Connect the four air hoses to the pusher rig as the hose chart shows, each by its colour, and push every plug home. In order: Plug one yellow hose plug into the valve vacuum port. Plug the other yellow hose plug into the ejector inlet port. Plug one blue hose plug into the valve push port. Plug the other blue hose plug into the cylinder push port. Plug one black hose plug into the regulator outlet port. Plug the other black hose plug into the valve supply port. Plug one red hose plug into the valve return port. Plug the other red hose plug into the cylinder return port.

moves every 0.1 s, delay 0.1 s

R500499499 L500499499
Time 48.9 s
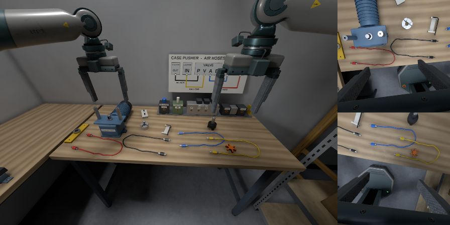C534 R555553332500600500600500499128e628499291 L436557362500600500600500499128e377503301

B502497501
B508490505
B517481511
B525471516
R504502502 B531463520
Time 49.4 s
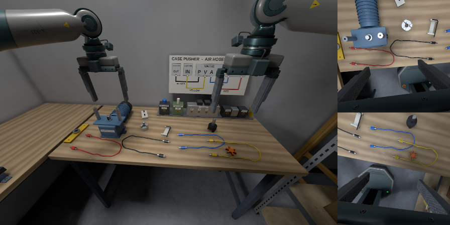C533 R556552333500600500600500499128e628500290 L436557363500600500600500499128e377504302

B537457523
B541454526
B542452527
B541452527
B540454525
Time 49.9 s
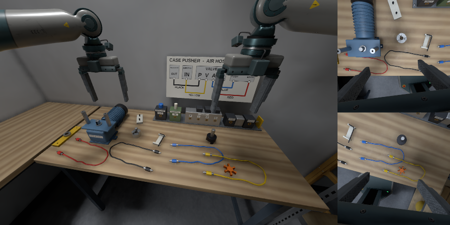C534 R555553332500600500600500499128e626499287 L435557362500600500600500499128e375503300

B536458523
B531464520
B524472516
B517481511
B508490505
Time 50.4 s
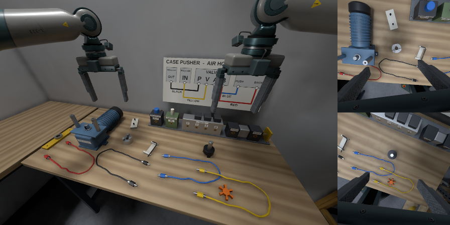C534 R555553332500600499600500499128e627499288 L435557362500600500600500499128e375503300

hold
hold
hold
hold
hold
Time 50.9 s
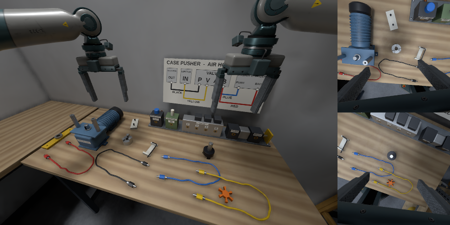C534 R555552332500600500600500499128e629499291 L436557362500600500600500499128e377503302

hold
hold
hold
hold
Le500510507
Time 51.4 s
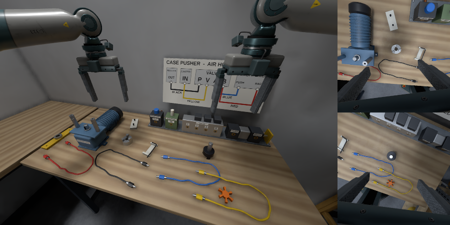C534 R555552332500600500600500499128e628499291 L436557362500600500600500499128e377503301

Le498517511
Le497523514
Le498523514
R500500499500500500460 L500500499500500500460e499524514
R501502502500498500460 L503502491500498500460e497519509
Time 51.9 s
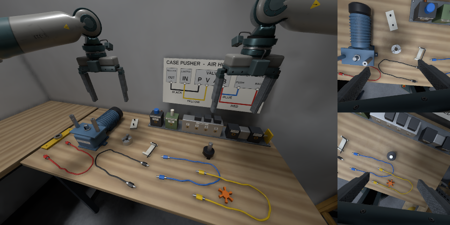C534 R555553332500600500600500499123e628499291 L435557362500600500600500499128e376509304

R502506506501495500460 L508505478500495500460
R503511511501490500460 L516509461500490500460
R503516515501486500460 L524514446500487500460
R502519517500483500487 L531517437500484500486e493495490
R501522517500482500500 L535519433500483500500e498491492
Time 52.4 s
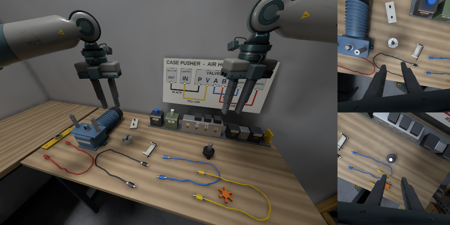C534 R556557336500600500599500510036e629502293 L441561350500600501600500510036e373514304

R498523516500482500500 L538519434499482499500e504488496
R495523514500481500500 L541520434499481499500e511486501
R492523511501481500500 L544520436499481499500e519482506
R491523508501481500500 L547522438499481499500e528479510
R489524504501481500500 L550522441499481499500e537476514
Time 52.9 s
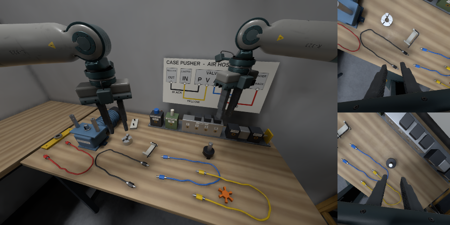C534 R555566343500600500593500537036e627509299 L458570323499600501594500535036e375508302

R487525501500480500500 L552523444499480499500e546474517
R485526497500479500500 L555523447499480499500e556472518
R484527494500479500500 L556523450499479499500e565470518
R483527489501479500500 L559524452499479499500e573471517
R483528485500479500500 L560524455499478499500e580472514
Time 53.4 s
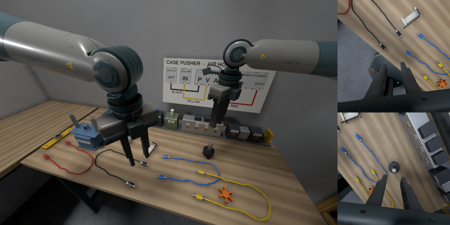C534 R549577343500600500578500562036e625514305 L479579302499600501580500560036e394496308

R482530480500478500500 L562525458499478499500e586475510
R482532475500477500500 L563526462499477499500e590478505
R482534470500476500500 L563529466499477499500e592483501
R483536465500476501500 L563532470499476498500
R486540461500476501500e497518510 L561536474500476498500
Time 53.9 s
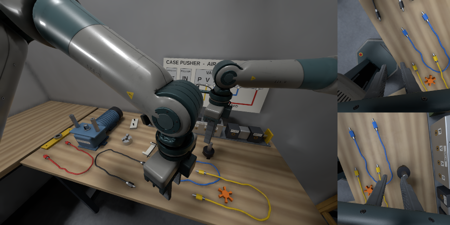C534 R542591334501600500554499584036e623519309 L504590286499600500556500583036e431485312

R488545458500477500500 L557540479500476498500
R491545463500480500500 L546541484500480499500
R494541472500486500500 L532539490500486499500
R496530483499492500500 L518529495500492499500
R497517491 L508517497
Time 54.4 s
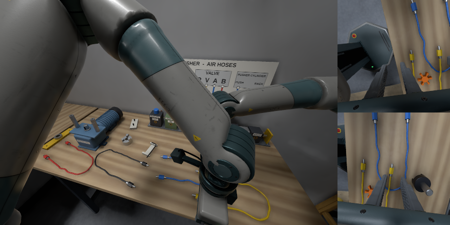C534 R538609320501600501529499596036e620528314 L524606279499600500531500595036e464485309

hold
hold
hold
R500499499
hold
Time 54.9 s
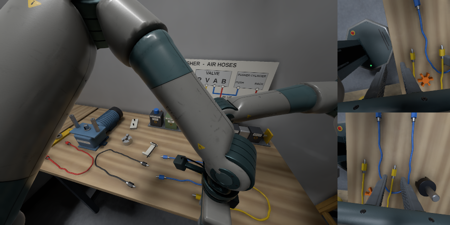C534 R537612318500600500527500596036e620531316 L525609279500600500529500596036e469487309

hold
L499499499
R499498498 L498498499
hold
hold
hold
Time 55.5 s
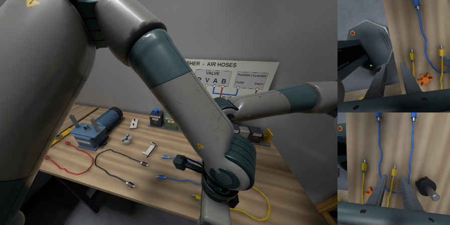C534 R538612318500600500527500596036e621531315 L525609279500600500529500596036e468487309

R499501499500500500491
R499510499
R498521499500501499500e495510506
R498530499500502498500
R498533499500502497500
R499530499499501497500
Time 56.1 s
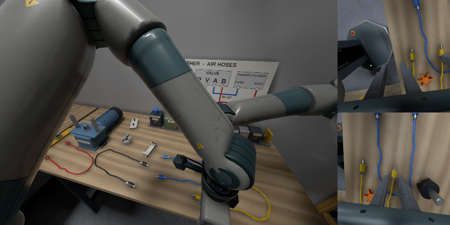C534 R537617318501600500528500596027e619533317 L525609279500600500529500596036e468487309

R499523499
hold
R499505499500500499500
hold
hold
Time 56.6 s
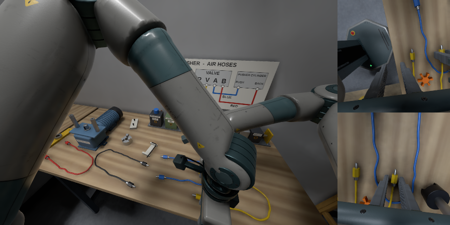C534 R537626318504600499529500596027e617539320 L525609279500600500529500596036e468487309

hold
R499499499501500500473
hold
hold
R499499499500500500500
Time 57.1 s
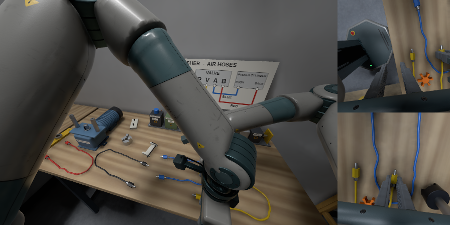C534 R537626318504600499529500596016e616539320 L525609279500600500529500596036e468487309

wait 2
R499486499501500502500
R498471500501500504500
R498456500501500505500e512476485
R498449499e510469485
R499446501500501501500e506467486 L500500501
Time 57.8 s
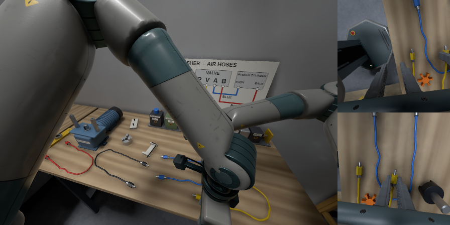C534 R537619318501600500529500596016e619535317 L525609279500600500529500596036e468487309

R501449505500503500500e504471487 L501501506
R505463518500508500500e506483489 L505503521
R510479531500514500500e507494492 L509505535
R512492537500516500500e507502495 L511506541
R511498534500515499500e503504499 L509506537
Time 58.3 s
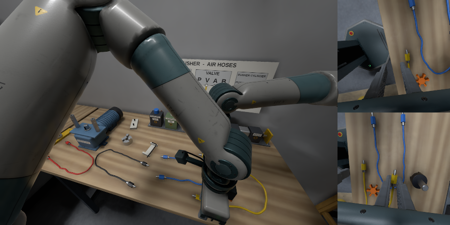C534 R539601324499600500536500593016e622525313 L527610285500600500529500596036e467489312

R507499522e503502499 L505503524
L502501511
R500498502501502500500
hold
hold
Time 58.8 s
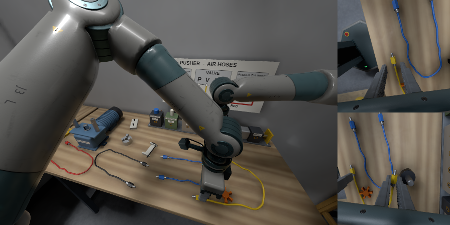C534 R542601332500600500548500588016e623525311 L529611294500600500529500596036e465494316

hold
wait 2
R498499499
hold
hold
L499509499500497500491
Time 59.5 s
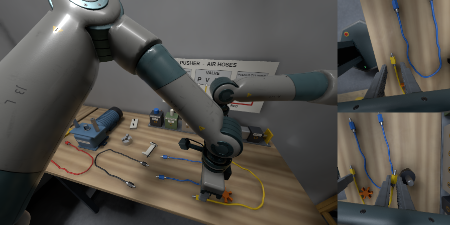C534 R541601332500600500549500587016e623525311 L529612294500600500529500596036e465494316

L499520498500494500500e512506501
L499530498500493500500e519510501
L499534498500494499500
L499530498
L499523499
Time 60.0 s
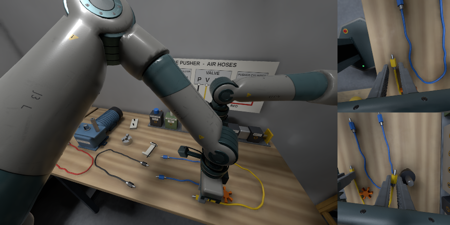C534 R541601333500600500549500587016e623525311 L530620294500600500523500597027e470496316

L499513499501499500500
hold
hold
L499500499500500500500
hold
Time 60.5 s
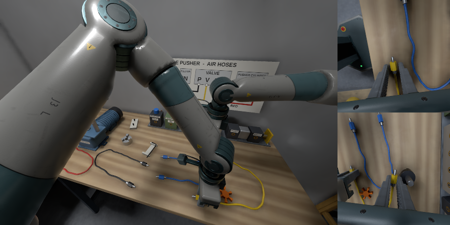C534 R541601332500600500549500587016e623525311 L530626294500600500521500598027e474499316

hold
L499499499500500500473
L499499499
hold
hold
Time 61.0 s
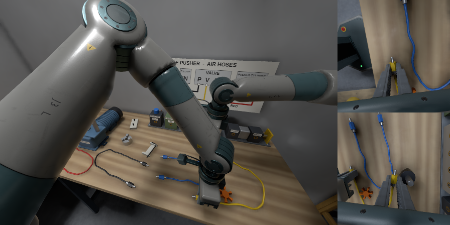C534 R541601332500600500549500587016e623525311 L530626294500600500521500598014e474499316

hold
hold
R499491499 L499484499
R499482499 L499466499
R499470499 L499445500
R499464501500501499500 L496432501500502500500
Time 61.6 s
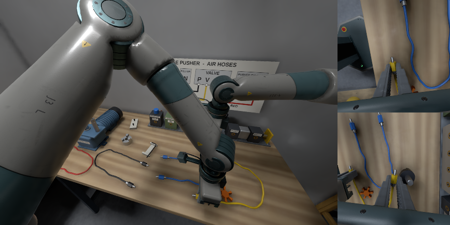C534 R541599332500600500549500587016e623524311 L529622294500600500521500598014e471497316

R503466511500507499500 L488430510500509500500e450478497
R506476523500514500500 L479437521500518500500e442488504
R510494533500521500500 L471454535500526500500e438504514
R512510538500525500500 L465471545499531500500e439518520
R512516538500527499500 L463486553500533501500
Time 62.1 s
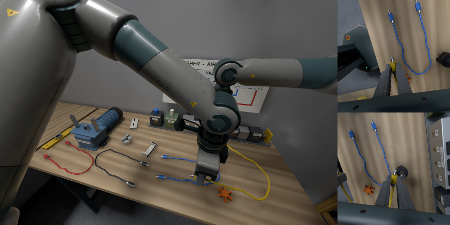C534 R543588339500600500559500580016e623520310 L525597300501600501537499593014e451489316

R511514534501528499500e497506505 L463494557500534501500
R509508530501528500500e495501504 L466499559501534501500
R507503526501527500500 L468500560501533500500
R505500523501527500500 L471500562501532500500
R502499521501526500500 L474500564501532500500e472532513
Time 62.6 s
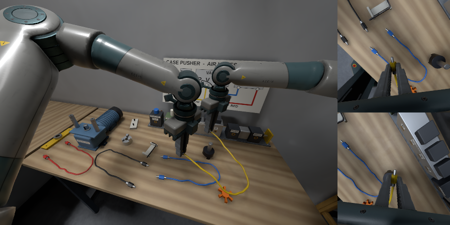C534 R548593353500600500586500551016e622522311 L511593323501600499576500565014e429501324

R498499520501526500500 L478501566501532501500e481530512
R495500518500526500500 L481502567501532500500e489529512
R491503517500526500500 L485504568501533500500e497530513
R488507517501526500500 L489508568501533500500e504531514
R484513518501526500500 L493514567502532500500e512532515
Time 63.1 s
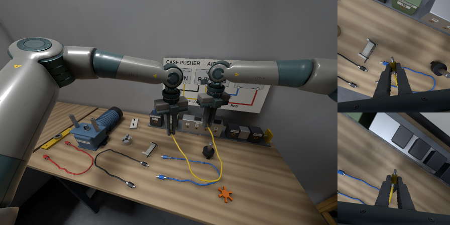C534 R548594361500600500599500516016e618521313 L502594351501600499597500525014e420514329

R482521519501525500500 L496522565502531500500
R482534518500523500500 L499534557502528500500
R482545515500519500500 L501545546502524500500
R487547510501512500500 L502549529502516500500
R493542504501506500500e492521511 L502544514
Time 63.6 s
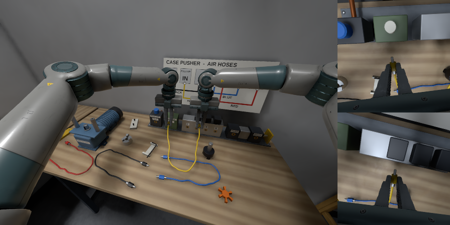C534 R541604369500600500598500481016e609525320 L500604376500600499598500483014e426529335

R497527500e495514507 L502528504
Re498507503 L501513500
hold
hold
hold
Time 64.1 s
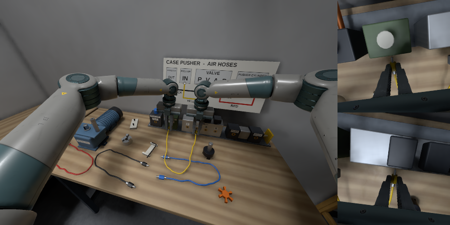C534 R539616370500600500597500476016e608530323 L500616380500600500597500475014e427536337

hold
L500499499
hold
R500499499 L501499499
hold
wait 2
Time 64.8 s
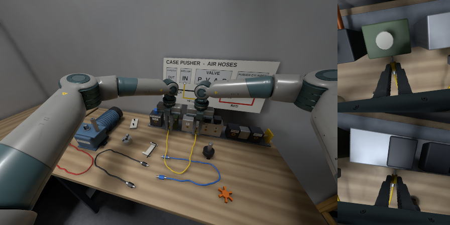C534 R539616370500600500597500476016e608530323 L501616380500600500597500476014e428536337

hold
R501499503500501500500 L500498503499500500500
R502499506 L501498506499501500500
R502499508499501500500 L501499508
R501499507 L501499507
R501499507 L501499507
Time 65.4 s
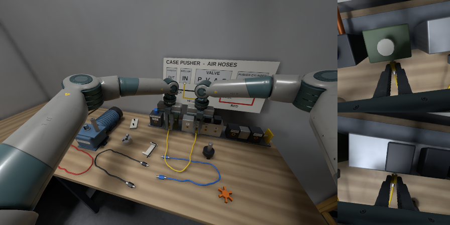C534 R540616372500600500597500475016e607530323 L501616382500600499597500475014e429537337

R501498506 L501499506
L501499504
hold
R500498502
hold
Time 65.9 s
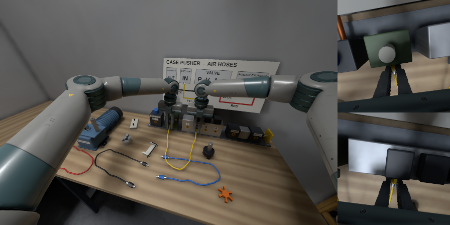C534 R540616374500600499597500475016e606531324 L502616384500600499597500475014e431538338

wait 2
R500498503 L501498503
R501498506 L501498506
R502498509502500500500 L502498509502500500500
R503498512503500500500 L503499511
R503498512 L503499511503500499500
R503499513504501499500 L503499512504500499500
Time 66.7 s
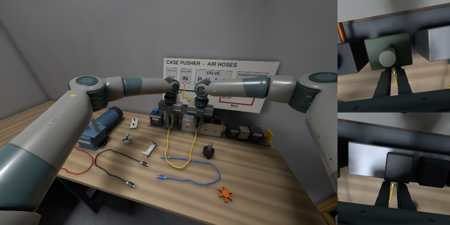C534 R541616376500600498597500475016e606532325 L502616386499600498597500475014e433538338

L503499512
L502499511
R501498504503500500500 L501498504502500499500
R500498501502500500500 L500498501501500499500
R499498498501500500500 L499498498500500499500
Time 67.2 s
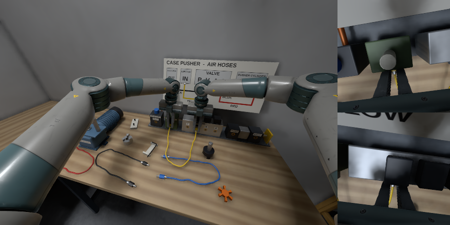C533 R541616378500600499597500475015e606532326 L503616388499600500597500475014e435539339

R499498496 L499498496
L499498496500500500500
hold
hold
hold
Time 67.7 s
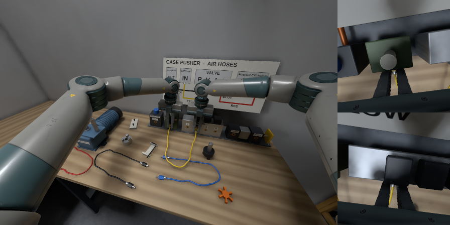C534 R541616376500600500597500475015e606532323 L502616386500600500597500475014e432538337

R499498497500500500521 L499498497499500500522
hold
hold
hold
R500492500 L500492499
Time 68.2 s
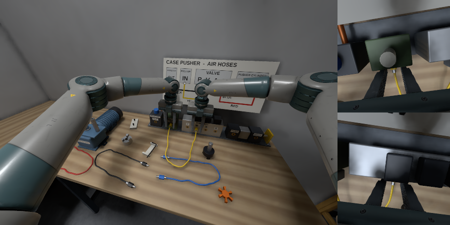C534 R541616376500600500597500475036e607531324 L502616386500600499597500475036e433538338

R501479500 L500479499501499500500e501487497
R504467496500495500500 L499467489501495500500
R510463487500487500500 L496462470501487500500
R515467480500480500500e518487486 L496467452501480500500
R517476476500475500500e521491485 L497475440500475500500
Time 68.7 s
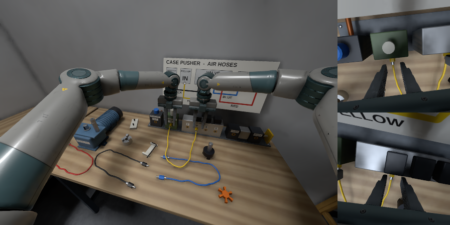C534 R543607374500600500599500483036e608528322 L502606381500600500599500483036e431532336

R515484475500473500500e520494486 L499484434500473500500
R513490476500472500500 L502490431499472500500
R510493477500472500500 L505494430499472500500e491476490
R506496477500472499500 L508496430499472500500e498477491
R503497476499472499500 L511498430499472500500e506478492
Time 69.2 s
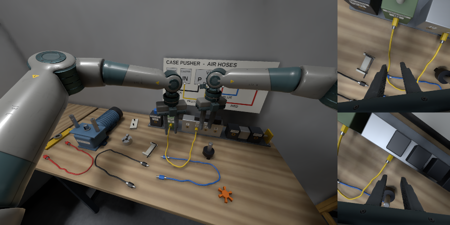C534 R549601365499600501598500522036e617525315 L503601354500600501598500522036e422520331

R500498475499472499500 L515499431499472499500e513478492
R497497474499472500500 L518500432499472499500e520476492
R494497472500472500500 L521500433499472500500
R492496470500471500500 L524500434499471500500
R490497467500471500500 L527501435499471500500
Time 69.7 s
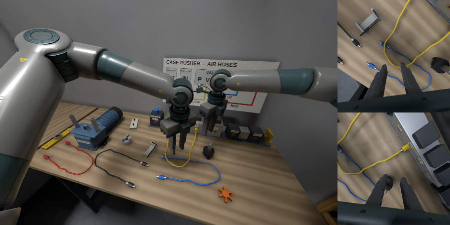C534 R548600355500600500581500559037e622525312 L510601327500600501581500558036e428509328

R487498464500471500500 L529501438499471499500e543477489
R485499460500471500500 L530502442499471499500e547477486
R486501461500473500500 L527504450499473499500e544481486
R488503465499478500500 L522506460499478500500e538488489
R491503475499485500500 L515506474499485500500e527494493
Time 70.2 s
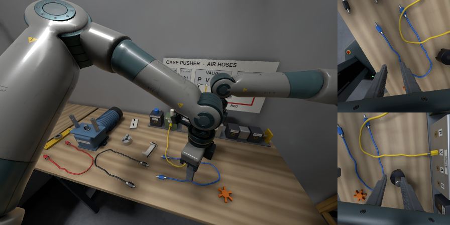C534 R543600340500600501551499586036e623526312 L522602303500600501552499586036e446498322

R494503485 L508504486499492499500
hold
hold
hold
hold
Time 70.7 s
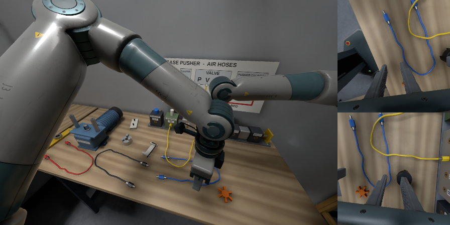C534 R542601335500600500542500591036e623526312 L525603299500600500543500590036e453496320

B500500501
B503501510
B508503526
B513506544
B516508556
B518509563
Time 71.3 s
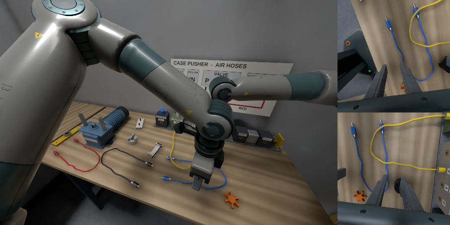C533 R541601336499600500542500591036e622526313 L524603299500600500543500590036e452496321

L499499498 B518509563
B516507556
B512505542
B507503525
hold
